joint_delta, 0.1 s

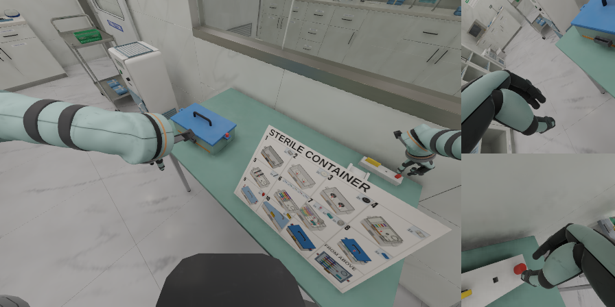R joints 80 74 -122 52 -107 68 -90, 458 -686 61, 0 0 -100, -26 -96 0, 12, tips 12 22 105, 13 56 105, 5 37 62. L joints 95 65 -79 139 129 -142 -163, 386 204 227, 0 0 -100, -64 -76 0, 24, tips 12 -21 105, 18 -57 105, 4 -57 105. Torso joints 241. Base. Head 0 44. Camera 141 -1 580, 62 0 -78, 0 -100 0

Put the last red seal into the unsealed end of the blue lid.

R493494503492504496499500t500500500i500500500m500500500 L500500500499500500500499t500500500i500500500m500500500 B500500500
